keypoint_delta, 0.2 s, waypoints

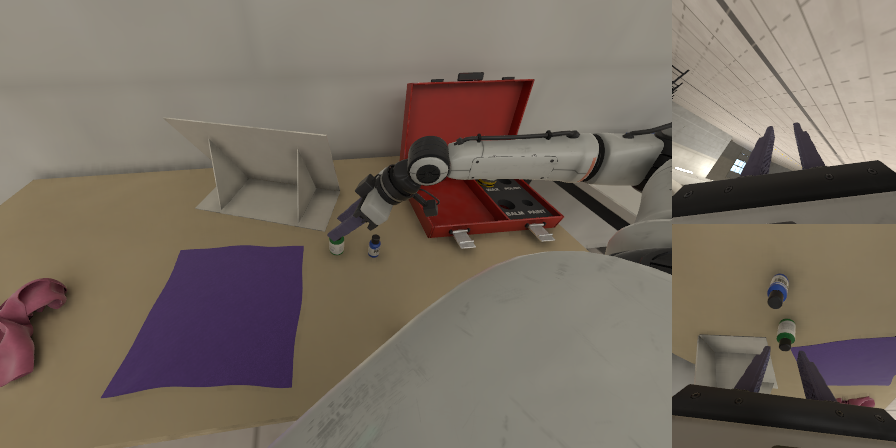R 8 414 411, -54 81 23, -38 0 -92, 50. L -748 187 -515, -61 61 -50, 79 49 -35, 36. Base. Head -38 45. Camera 505, 0 70 71, 100 0 0

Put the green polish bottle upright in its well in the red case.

R499516501 L500499500500502500500502500 B500500500 E501500
